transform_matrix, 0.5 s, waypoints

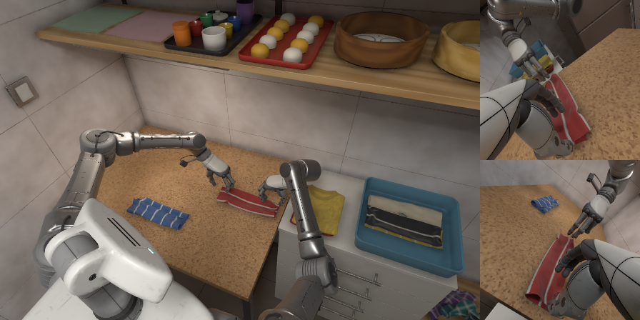R 683 -56 868, 0 3 -100, 0 100 3, 50, tips 13 18 134, 26 84 135, 7 84 135, -11 43 71. L 674 174 870, 0 -3 -100, 0 100 -3, 50, tips 13 -18 134, 25 -84 136, 7 -84 136, -11 -43 72. Base. Camera -17 -283 1806, 64 33 -69, 41 -91 -5
right matrix: -1.000 0.001 0.001 0.683 0.001 1.000 0.027 -0.056 -0.001 0.027 -1.000 0.868; gripper: 0.050; thumb: 0.013 0.018 0.134; index: 0.026 0.084 0.135; middle: 0.007 0.084 0.135; ring: -0.011 0.043 0.071
left matrix: -1.000 -0.002 -0.004 0.674 -0.002 1.000 -0.029 0.174 0.004 -0.029 -1.000 0.870; gripper: 0.050; thumb: 0.013 -0.018 0.134; index: 0.025 -0.084 0.136; middle: 0.007 -0.084 0.136; ring: -0.011 -0.043 0.072
base: 0.000 0.000 0.000

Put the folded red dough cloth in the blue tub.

right matrix: -1.000 0.002 0.000 0.682 0.002 0.999 0.035 -0.057 0.000 0.035 -0.999 0.817; thumb: 0.014 0.018 0.134; index: 0.026 0.083 0.135; middle: 0.007 0.083 0.135; ring: -0.011 0.044 0.071
left matrix: -1.000 -0.001 0.003 0.677 -0.001 1.000 -0.031 0.169 -0.003 -0.031 -1.000 0.818; gripper: 0.051
